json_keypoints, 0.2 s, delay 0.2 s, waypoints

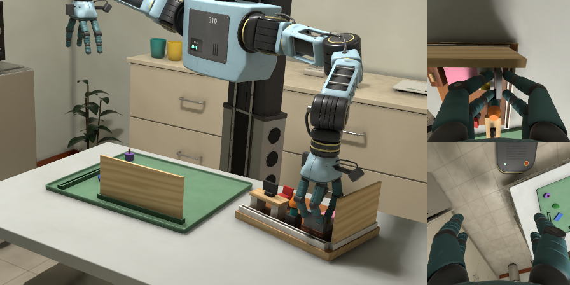R 432 -195 294, 0 0 -100, 0 100 0, 112, tips 19 -66 131, 19 66 131, -19 66 131, -19 -66 131. L 343 684 75, 0 -1 -100, 99 10 0, 14, tips 19 14 131, 19 -15 130, -19 -15 131, -19 14 131. Base. Camera 1240 1401 577, -61 -73 -31, -78 63 6
{"right": {"points": [432.4, -195.3, 414.4, 432.2, -261.3, 294.5, 432.2, -129.6, 294.4], "thumb": [18.6, -65.9, 131.2], "index": [18.6, 65.7, 131.2], "middle": [-18.6, 65.7, 131.2], "ring": [-18.6, -65.7, 131.2]}, "left": {"points": [343.1, 685.3, 194.7, 359.9, 686.2, 74.7, 326.5, 682.8, 74.7], "thumb": [18.7, 14.3, 130.6], "index": [18.6, -15.5, 130.4], "middle": [-18.6, -15.4, 130.7], "ring": [-18.6, 14.3, 131.1]}, "base": [0.0, 0.0, 0.000]}

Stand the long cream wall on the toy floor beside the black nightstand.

{"right": {"points": [432.0, -195.7, 414.5, 431.9, -261.6, 294.5, 431.9, -129.9, 294.5]}, "left": {"points": [375.0, 637.9, 254.0, 392.5, 638.8, 134.1, 358.3, 635.7, 134.0], "thumb": [18.7, 14.4, 130.5], "index": [18.6, -15.2, 130.9], "middle": [-18.6, -15.5, 130.9], "ring": [-18.6, 14.4, 131.1]}, "base": [-0.1, 0.4, 0.000]}
